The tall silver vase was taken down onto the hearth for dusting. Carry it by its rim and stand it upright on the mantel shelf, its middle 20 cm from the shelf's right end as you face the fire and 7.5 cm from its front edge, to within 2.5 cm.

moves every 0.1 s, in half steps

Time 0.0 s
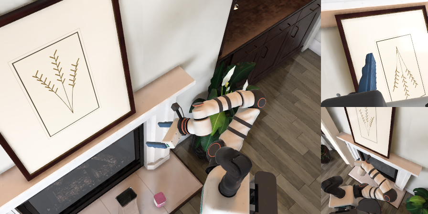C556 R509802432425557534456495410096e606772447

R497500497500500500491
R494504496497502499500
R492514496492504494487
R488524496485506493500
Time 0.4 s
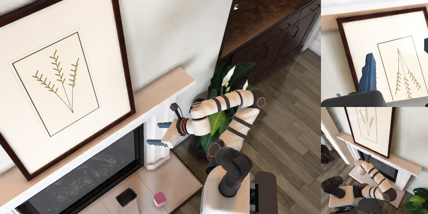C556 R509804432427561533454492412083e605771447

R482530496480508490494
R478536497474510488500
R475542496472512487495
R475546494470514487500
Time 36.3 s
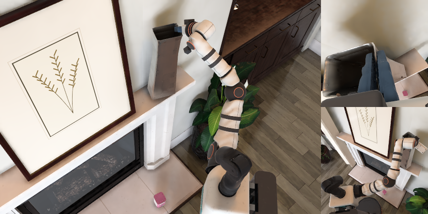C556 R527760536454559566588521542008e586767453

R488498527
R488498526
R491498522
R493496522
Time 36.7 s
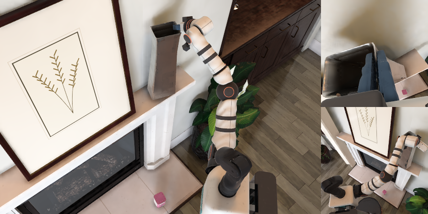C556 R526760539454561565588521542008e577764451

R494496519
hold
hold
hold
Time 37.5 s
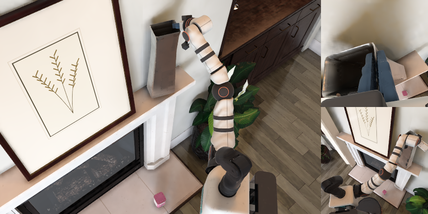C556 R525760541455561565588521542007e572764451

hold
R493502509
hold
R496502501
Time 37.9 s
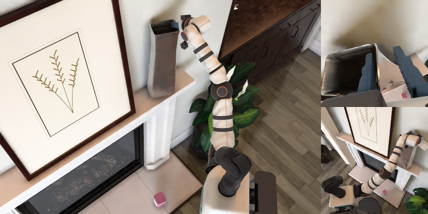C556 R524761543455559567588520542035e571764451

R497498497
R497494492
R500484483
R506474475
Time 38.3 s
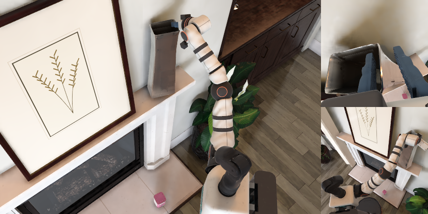C556 R524758541455559567588520542035e571763450

R519464464
R528460454500500500540
R534462441500500500540
R536468432500500500540
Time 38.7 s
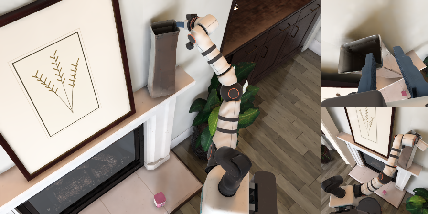C556 R530750531455558567589520542039e580760447

R534482427500500500540
R527496427500500500540
R520502436498498501522
R514502450
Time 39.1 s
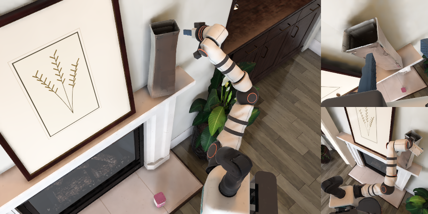C556 R536748517455558568589521542087e596764446

R505502473
R498504488499500498500
hold
hold
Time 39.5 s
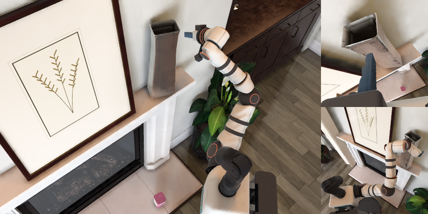C556 R537749515455558568589520542096e598765446

hold
hold
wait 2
R495500498
hold
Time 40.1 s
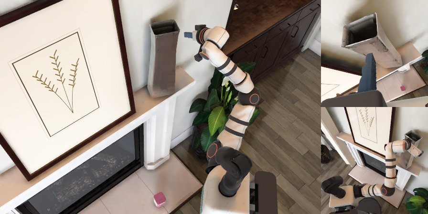C556 R537749515455559567589520542096e598765446

hold
R497498497
hold
hold
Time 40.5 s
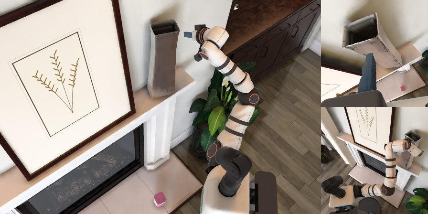C556 R536748515455559567589520542096e598765446

hold
hold
hold
hold
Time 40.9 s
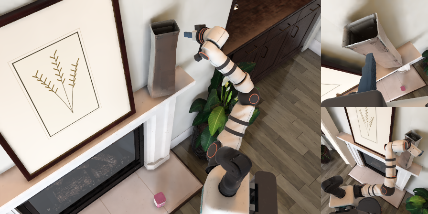C556 R536749515455559567589520542096e598765446

hold
hold
hold
hold
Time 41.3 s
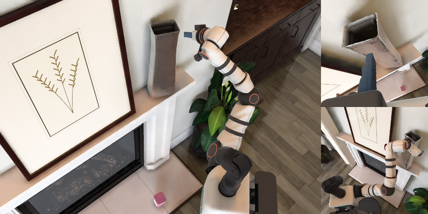C556 R536749515455559567589520542096e598765446

done
